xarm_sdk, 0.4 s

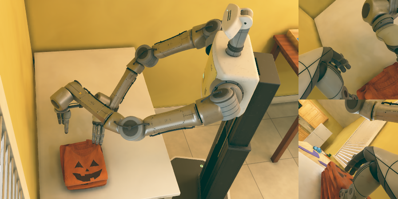R 596 134 862, 1 74 -67, -8 67 74, 45, tips 14 20 134, 25 82 136, 6 81 135, -11 82 131. L 757 126 948, -10 32 -94, -28 90 34, 67, tips 12 -9 134, 25 -92 136, 6 -92 135, -11 -92 132. Base. Camera 473 1230 2365, -6 -69 -72, -99 -5 12
right.set_servo_cartesian([596.5, 133.9, 862.1, 132.0, 3.9, -177.2])
right.set_gripper_position(370)
right.move_thumb(13.5, 19.9, 134.0)
right.move_index(24.5, 81.6, 135.6)
right.move_middle(6.3, 80.9, 135.3)
right.move_ring(-11.2, 82.3, 131.4)
left.set_servo_cartesian([757.4, 126.1, 948.0, 160.2, 0.1, -162.5])
left.set_gripper_position(547)
left.move_thumb(11.9, -9.4, 133.8)
left.move_index(24.8, -92.2, 135.6)
left.move_middle(6.4, -92.5, 135.2)
left.move_ring(-11.3, -92.4, 131.5)
base.move(0.0, 0.0, 0.0)

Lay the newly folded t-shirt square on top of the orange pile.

right.set_servo_cartesian([596.4, 135.5, 853.7, 132.1, 3.9, -177.3])
right.set_gripper_position(373)
right.move_thumb(13.6, 19.8, 134.7)
right.move_middle(6.3, 80.4, 135.3)
right.move_ring(-11.2, 81.5, 131.3)
left.set_servo_cartesian([757.6, 126.0, 947.9, 160.3, 0.1, -162.4])
left.set_gripper_position(546)
left.move_thumb(11.8, -9.0, 133.8)
left.move_index(24.7, -92.2, 135.6)
left.move_middle(6.1, -93.1, 135.0)
base.move(-0.1, -0.1, 0.0)
